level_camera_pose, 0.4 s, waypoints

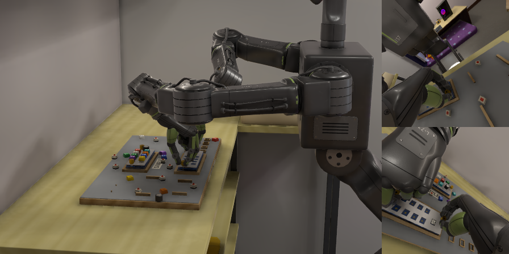R 0 528 1774, 1 100 -1, -98 1 21, 5, tips 16 38 123, 23 59 124, 6 58 124, -10 43 56, -22 42 51. L -24 527 1640, 1 100 1, -100 1 7, 5, tips 16 -37 125, 24 -56 126, 7 -57 125, -10 -42 56, -22 -41 51. Base. Camera 581, 0 26 97, 100 0 0
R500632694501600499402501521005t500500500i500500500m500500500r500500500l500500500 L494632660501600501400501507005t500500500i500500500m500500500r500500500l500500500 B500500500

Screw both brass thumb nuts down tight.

R500632694501600499402501522003l501499500 L494632660501600500400501508000t500499500i500501499l501501501
